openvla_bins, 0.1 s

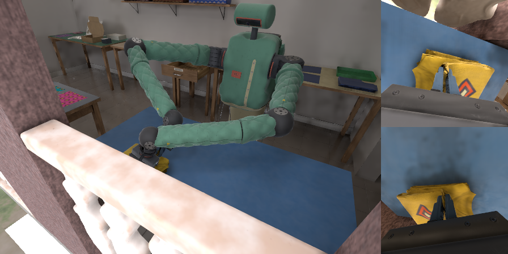R -154 131 971, -37 78 50, 81 54 -23, 6. L -219 195 874, -33 74 59, -82 -54 21, 8. Base. Camera 725, 1 -83 -56

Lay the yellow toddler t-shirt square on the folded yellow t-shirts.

128 128 128 128 128 128 12 129 128 128 128 128 128 12 128 128 128
